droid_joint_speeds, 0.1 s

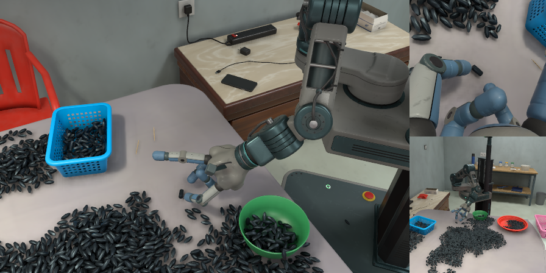R joints 8 -102 50 106 46 11 156, 435 385 738, 70 15 -69, 22 -98 1, 34, tips 0 -26 157, 124 0 138, 0 26 158, 23 0 98. Torso joints 494. Camera 207 971 1488, 23 -69 -68, -95 -32 0

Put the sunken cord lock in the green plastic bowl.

[0.02, 0.16, 0.17, -0.11, -0.06, -0.16, -0.07, 0.79, 0.000, 0.000, 0.000, 0.000, 0.000, 0.000, 0.000, 0.000, 0.000, 0.000, 0.000, 0.000, 0.000]
